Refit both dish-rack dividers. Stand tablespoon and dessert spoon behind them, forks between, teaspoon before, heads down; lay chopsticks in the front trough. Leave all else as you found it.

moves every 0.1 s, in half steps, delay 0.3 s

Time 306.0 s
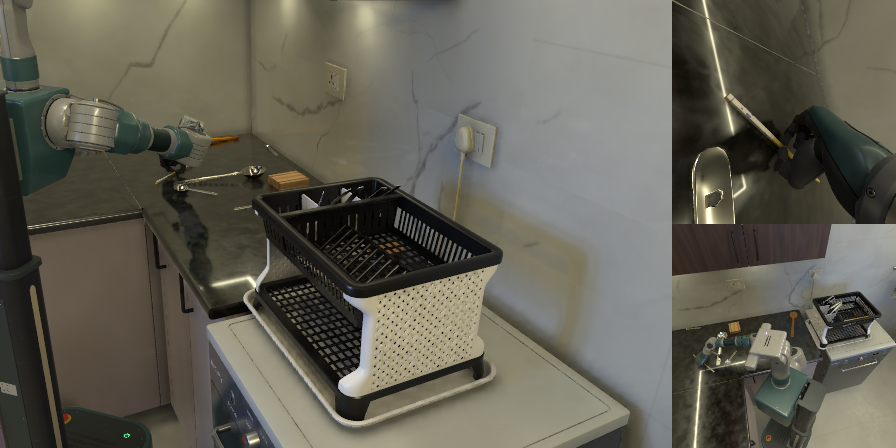C524 R372689769513594532407500537000t518536606i519554608m507544569r491540561l479540555e408633669

R528410437500514500500e582464452
R537414418500520500500e589460440
R541418411498522500500
R541422409496522499500t501504498i501496498
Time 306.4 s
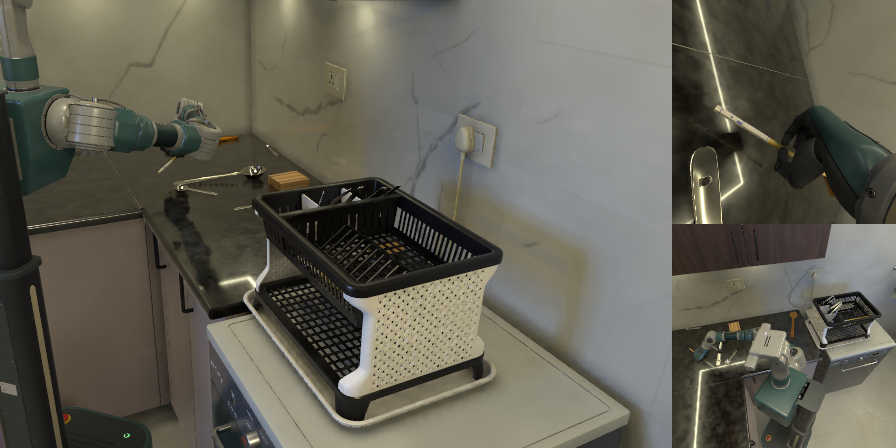C524 R375673764514594532409500541000t517536607i519554608m507544567r490541560l479540554e416627666

R541422409498522500500i501496497m500500499r500501499l500500499
R542424407498522500500t501505498m500500498r500501498l500501498
R544426406498522500500i501495497m500500497
R546428406498524500500t501506497r500501498l500501498
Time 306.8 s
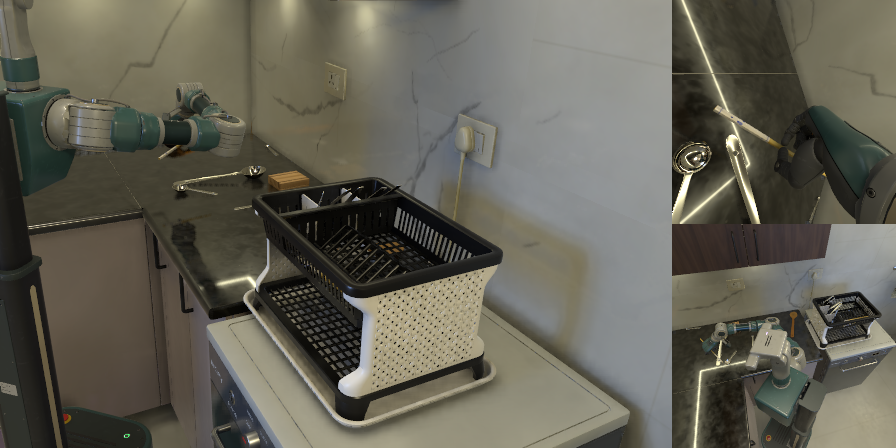C524 R385655746520594529416501555000t518536607i519554608m507544567r490541560l479540554e435619652

R546430406496524499500m500501498r500501498
R546432404496524499500e532460419
R546432404498524500500
R547434402498524500500
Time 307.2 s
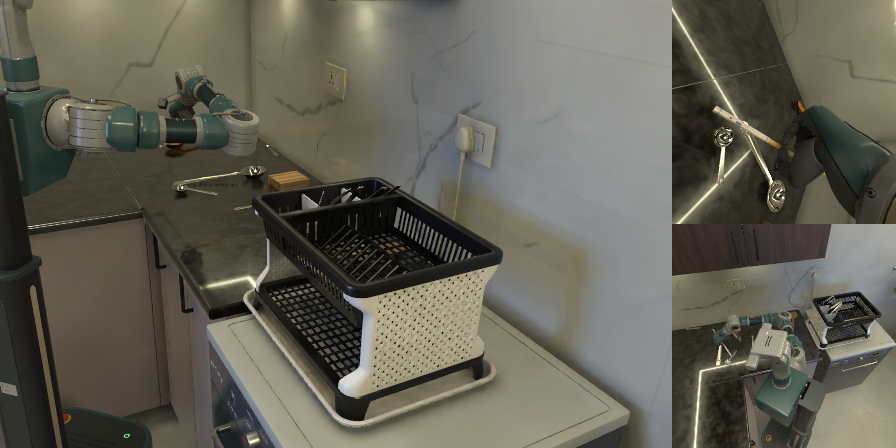C524 R396640726525594525427501568000t518536607i519553608m507544564r490542557l478541552e446611635

R547438401496524499500
R550440399496524499500
R550444399498526500500
R550446397498526500500
